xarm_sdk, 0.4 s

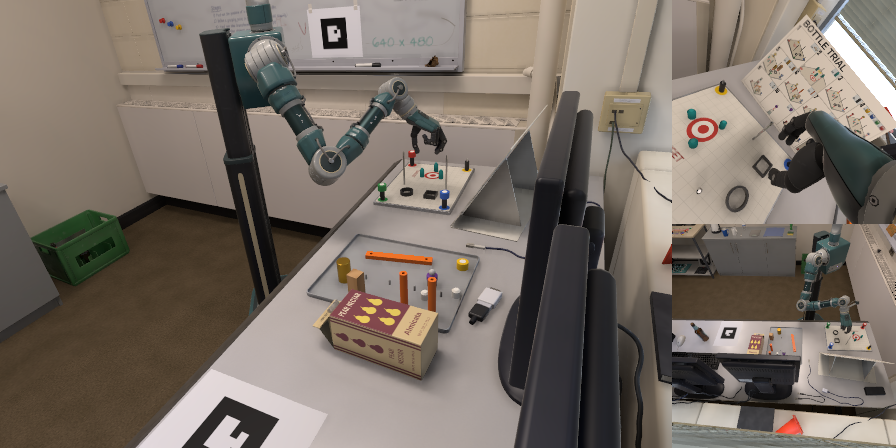R 528 -163 905, 0 2 -100, 96 -26 -1, 46, tips 15 16 124, 23 78 125, 6 77 125, -10 40 66, -22 39 60. Base. Camera 174 -1490 1420, 2 87 -49, 99 -8 -10
arm.set_servo_cartesian([528.0, -162.7, 905.4, -179.4, -1.2, 74.8])
arm.set_gripper_position(411)
arm.move_thumb(15.1, 16.0, 124.0)
arm.move_index(23.4, 77.7, 125.4)
arm.move_middle(5.9, 77.2, 124.8)
arm.move_ring(-9.6, 40.3, 66.3)
arm.move_little(-21.6, 39.0, 59.6)
base.move(0.0, 0.0, 0.0)

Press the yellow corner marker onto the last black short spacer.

arm.set_servo_cartesian([521.6, -270.7, 900.1, -179.5, -0.7, 49.7])
arm.move_thumb(15.3, 16.0, 124.1)
arm.move_index(23.4, 77.6, 125.5)
arm.move_ring(-9.6, 40.4, 66.5)
arm.move_little(-21.4, 39.0, 59.7)
base.move(-0.1, 0.0, 0.0)
